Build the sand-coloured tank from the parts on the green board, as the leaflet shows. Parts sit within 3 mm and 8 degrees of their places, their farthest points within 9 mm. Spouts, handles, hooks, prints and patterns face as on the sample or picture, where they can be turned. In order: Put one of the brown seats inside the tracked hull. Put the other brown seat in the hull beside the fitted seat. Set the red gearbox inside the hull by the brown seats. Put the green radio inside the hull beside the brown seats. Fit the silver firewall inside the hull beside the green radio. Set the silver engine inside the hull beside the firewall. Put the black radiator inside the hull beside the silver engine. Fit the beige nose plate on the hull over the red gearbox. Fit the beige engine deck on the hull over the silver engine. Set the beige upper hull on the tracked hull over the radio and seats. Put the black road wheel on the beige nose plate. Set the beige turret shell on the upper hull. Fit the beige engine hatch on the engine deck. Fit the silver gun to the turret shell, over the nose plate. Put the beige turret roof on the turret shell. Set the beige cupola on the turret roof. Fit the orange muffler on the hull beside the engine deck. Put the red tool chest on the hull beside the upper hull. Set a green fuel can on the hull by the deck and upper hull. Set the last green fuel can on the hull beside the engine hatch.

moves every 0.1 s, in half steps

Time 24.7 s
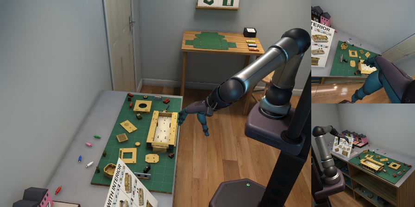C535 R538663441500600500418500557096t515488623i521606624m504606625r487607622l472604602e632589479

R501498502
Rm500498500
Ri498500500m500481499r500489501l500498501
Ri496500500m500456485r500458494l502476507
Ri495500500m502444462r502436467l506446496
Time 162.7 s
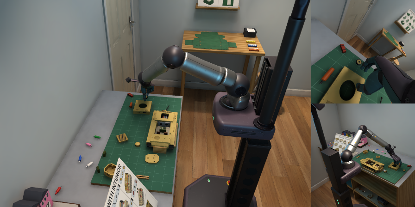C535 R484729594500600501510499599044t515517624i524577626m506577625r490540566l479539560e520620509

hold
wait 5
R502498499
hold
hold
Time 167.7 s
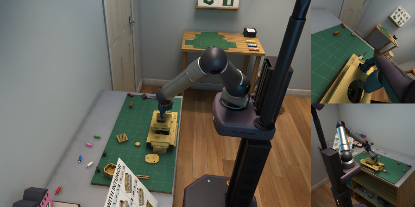C535 R511718531499600500513500599026t515527624i524568625m507568625r490542556l478542551e554601464

R518514472
R508518489
hold
hold
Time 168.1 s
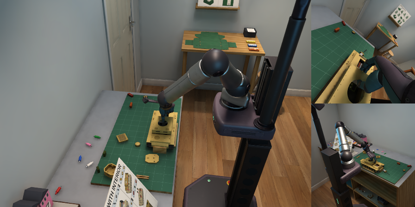C535 R512720528500600500513500599026t515527624i524568625m507568625r490542556l478542551e555602462

hold
hold
hold
hold
R502498504
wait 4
R504502503499502503500
R504506505496502506500
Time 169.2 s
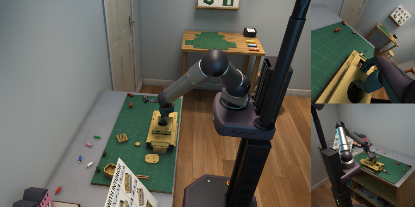C535 R512720529499600500514501599026t515527624i524568625m507568625r490542556l478542551e555602462

R507510506
R504512505
R504512503
R503514501
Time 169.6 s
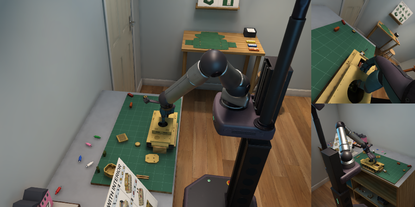C535 R512722529497600498514502599026t515527624i524568625m507568624r490542556l478542551e554603462

R503514501
R503498501
hold
hold
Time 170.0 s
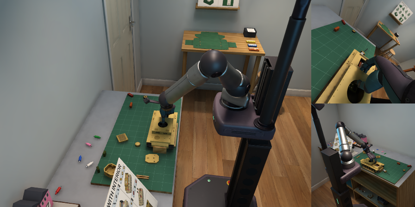C535 R512723529497600498514502599026t515527624i524567625m507568624r490542556l478542551e554603462

hold
hold
hold
R501494502
R501488502
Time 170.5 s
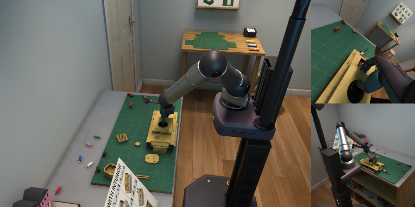C535 R512722529497600498514502599026t515527624i524567625m507568624r490542556l478542551e554603462

R501484502
R503484501
Rt502519495i499492498m499493499r500501500
hold
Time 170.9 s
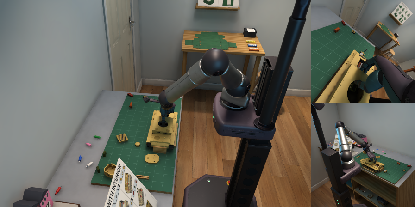C535 R512720529497600498514502599026t515526624i524567625m506567625r490542556l478542551e555602462

R502496504
hold
hold
R500498504496502497500
R499500507492502493500
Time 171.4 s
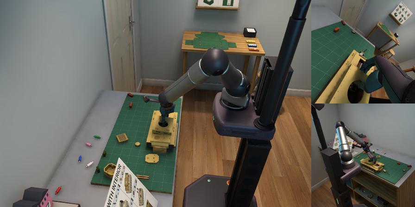C535 R512720529498600498514502599026t514526624i524567625m506567625r490543556l478542551e555602463

R497502508490502487500
R495502509486502485500
R497502508487502486500
R500504504
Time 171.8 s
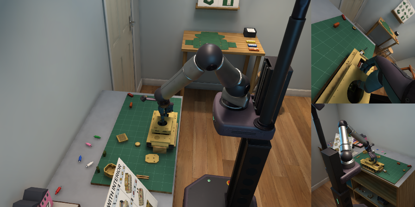C535 R512721530506599491516508598026t515526624i524567625m506567625r490543556l478542551e551600469

R503506501
R503506501
R503508501
R501510502
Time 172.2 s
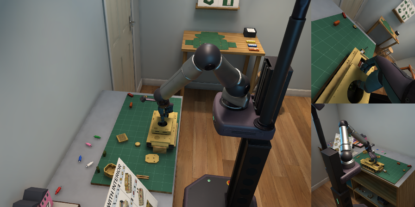C535 R512722530507599490516509598026t515526624i524567625m506567625r490543556l478542551e549600470

R501512502
R503498501
hold
hold
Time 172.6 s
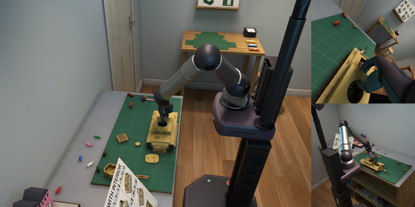C535 R512722530507599490516509598026t515526624i524567625m506567625r490543556l478542551e549600470

hold
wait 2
R503494501
R503488501
hold
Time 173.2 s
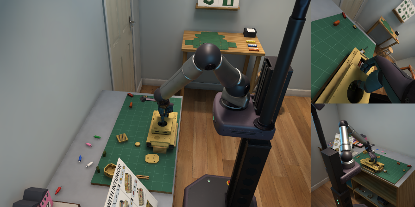C535 R512722529507599490516509598026t515526624i524567625m506567625r490543556l478542551e550600470

hold
hold
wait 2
R503498501501498502500
R502500499504494503500
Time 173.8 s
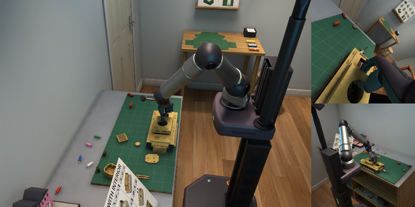C535 R512721529507599490516509598026t515526624i524567625m506567625r490543556l478542551e550599470

R502506499
R503510501
R502512504
R504512503
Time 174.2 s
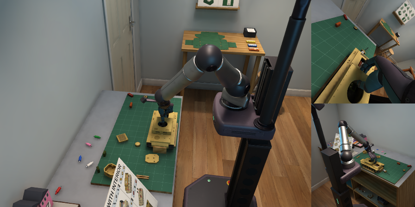C535 R512722529506600492513507599026t515526624i524567625m506567625r490543556l478542551e550601468

R504512503
R503512501
hold
hold
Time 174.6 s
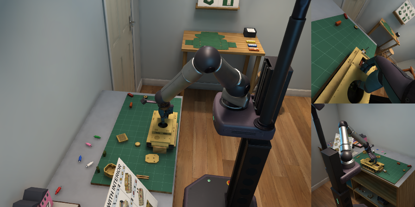C535 R512724529506600492513507599026t515526624i524567625m506567625r490543556l478542551e549602468

R501498502
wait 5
Rt501514496i500495499m500495498
Rt500504499i500498499m500498499
Rt500499500i500501500m500501500
Rt500497500i500503500m500503500
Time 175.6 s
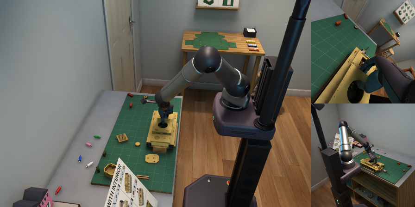C535 R512724529506600492513507599027t515525624i524568625m506568625r490543556l478542551e549602468

Rt500495500i500506500m500506500
Rt500494500i500506500m500506500r500498504l500500503
Rt500496500i500503500m500504500r500499504l500499504
Rt500499500m500501500r500498507l501497504
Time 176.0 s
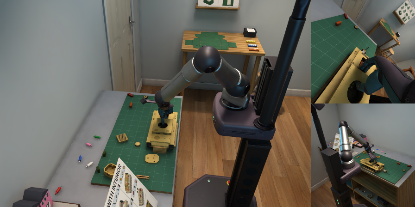C535 R512724529506600492513507599040t515519624i524574625m506574625r490541559l478541553e549602468

R503496501l501498505
R503484501r500499505l500500503
R502472504r500500502l500500503
R501472511r500500502
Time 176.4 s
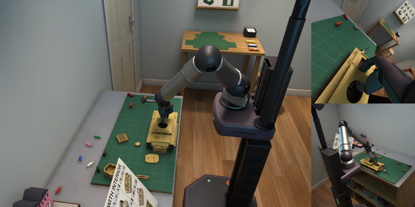C535 R512722529506600492513507599039t515520624i524574625m506574625r490540565l478540558e550601469

R497478526t500498500i500502500m500502500
R487486553l501500501
R478492579501500502500
R469496603
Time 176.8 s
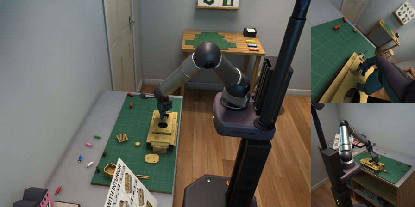C535 R510719536506600492513507599042t515518624i524575625m506576625r490540566l479539559e548599473

R466498620504500503500
R464498628504500503500
R464498630504500505500
R463498631504500505500
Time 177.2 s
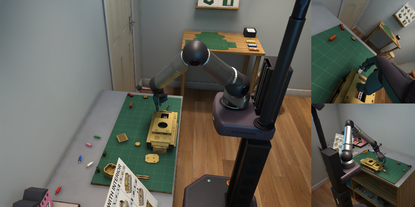C535 R503719556505600493513506599043t514518624i524575625m506576625r490540566l479539559e538602484

R465498632
R463500633505500502500
R463500633506500504500
R463500631
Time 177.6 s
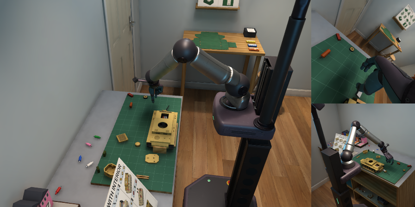C535 R497719578503600496513504599043t515518624i524575625m506576625r490540566l479539559e530606498

R464500630504500505500
R464502630
R464508630504500503500
R466518620504500503500
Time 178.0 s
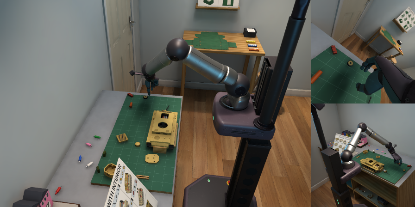C535 R490720599502600498513502599043t515518624i524575625m506576625r490540566l479539559e524612514

R472532604504500505500
R483546570
R490558540
R497558517
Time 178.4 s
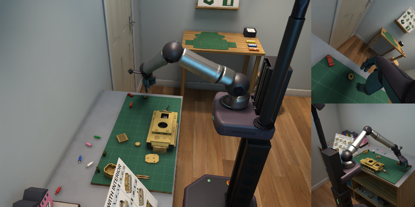C535 R486727613500600499513501599043t515518624i524575625m506576625r490540566l479539559e520621525

R501550506
R503532501
R502516499
hold
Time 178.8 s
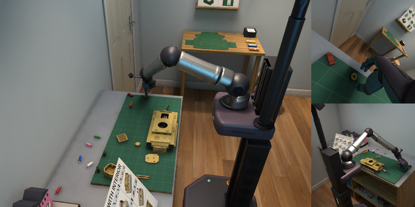C535 R486733614500600499513501599043t515518624i524575625m506576625r490540566l479539559e518626526

hold
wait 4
R503498496
hold
hold
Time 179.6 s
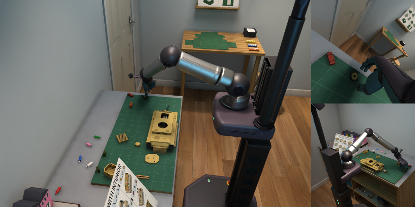C535 R486734614500600500513500599043t515518624i524575625m506576625r490540566l479539559e518626526

hold
R500502500
R494510501503502501500
R486522502
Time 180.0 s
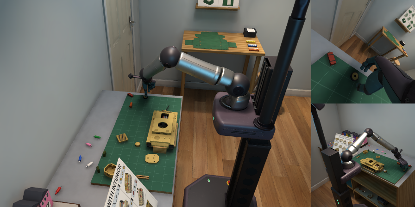C535 R485734614500600500514500599043t515518624i524575625m506576625r490540566l479539559e518627525

R484530503
R487534504
R493532503
R498526501
